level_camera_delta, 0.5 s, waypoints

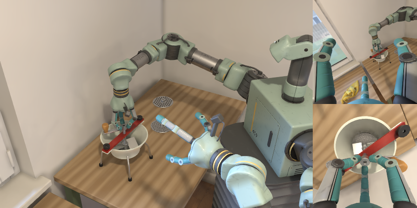R -142 843 1094, 0 100 0, -98 0 18, 23, tips 0 -19 147, 17 10 147, -18 10 147. L 51 574 713, -61 7 79, 77 -17 61, 142, tips 0 82 147, 71 -41 147, -71 -41 147. Base. Camera 1050, -1 56 83, 100 1 0

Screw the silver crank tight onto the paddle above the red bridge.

R500508501500571500481t500526484i468480475m534481475 L500500500500500500500 B500500500
